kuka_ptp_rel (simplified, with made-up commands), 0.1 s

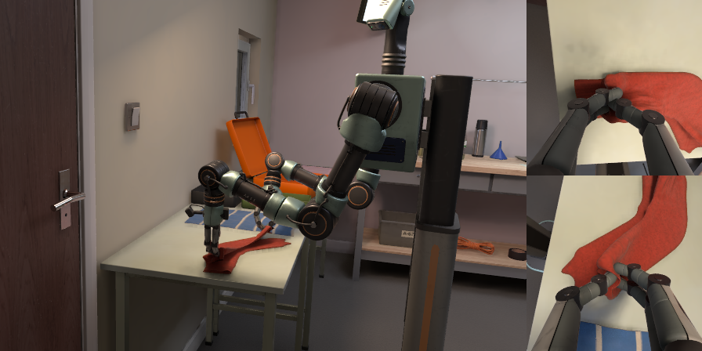R joints 6 -6 103 23 -110 -9, 432 -97 50, -5 47 -88, 95 29 10, 0, tips 0 -5 141, 12 7 145, -12 7 145. L joints 16 -5 95 2 -110 104, 497 182 48, 2 -12 -99, 21 -97 12, 0, tips 0 -2 142, 12 3 144, -12 -12 145. Torso joints 727. Base. Camera -57 1409 538, 31 -93 -19, -94 -33 5

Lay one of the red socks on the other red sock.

R: PTP_REL {A1 -1.23, A2 -0.04, A3 0.29, A4 0.63, A5 0.65, A6 -0.36}
L: PTP_REL {A1 -1.52, A2 0.29, A3 1.08, A4 0.27, A5 0.43, A6 -0.10}
